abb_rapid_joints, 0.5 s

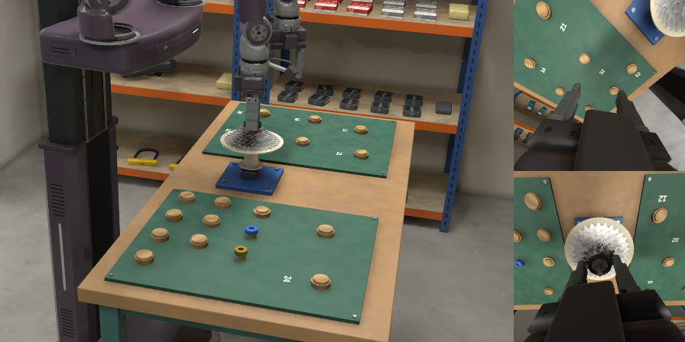R joints -30 31 37 102 1 10 -165, 342 -23 149, 0 1 -100, -26 97 0, 50. L joints 6 15 41 112 0 11 -62, 345 217 197, 1 0 -100, -83 -56 -1, 67. Torso joints 911. Base. Camera 863 -1600 793, -28 86 -42, 95 32 4
T_ROB_R: MoveAbsJ [-30.4,30.6,36.6,102.3,0.8,10.0,-165.2], vmax, fine, tool0;
T_ROB_R: g_MoveTo 49.9;
T_ROB_L: MoveAbsJ [5.6,15.2,41.0,111.9,0.4,11.4,-61.8], vmax, fine, tool0;
T_ROB_L: g_MoveTo 67.0;
Set_torso [911.4];
Set_base [0.0,0.0,0.0];

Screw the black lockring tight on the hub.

T_ROB_R: MoveAbsJ [-30.5,30.9,36.5,102.1,0.4,10.2,-154.3], vmax, fine, tool0;
T_ROB_R: g_MoveTo 31.1;
Set_base [0.0,-0.2,0.0];
